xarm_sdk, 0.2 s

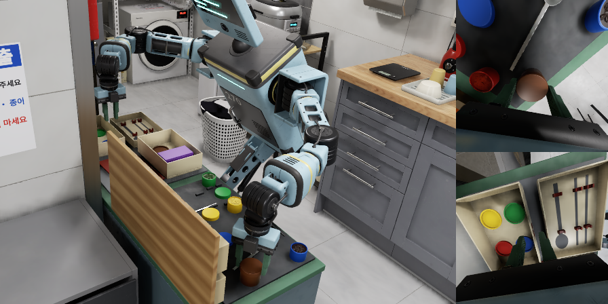R 543 -259 105, -1 0 -100, -100 1 1, 28. L 553 626 58, 1 1 -100, -51 86 0, 60. Base. Camera 1186 1276 903, -54 -68 -49, -80 59 8
right.set_servo_cartesian([542.6, -259.4, 104.5, 179.7, 0.0, -90.4])
right.set_gripper_position(218)
left.set_servo_cartesian([552.6, 626.0, 58.4, 179.9, 0.8, -149.6])
left.set_gripper_position(461)
base.move(0.0, 0.0, 0.0)

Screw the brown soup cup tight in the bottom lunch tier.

right.set_servo_cartesian([543.8, -258.6, 104.5, 179.7, 0.0, -90.4])
left.set_servo_cartesian([552.6, 626.1, 55.4, 179.9, 0.4, -149.8])
left.set_gripper_position(387)
base.move(0.2, 0.0, 0.0)
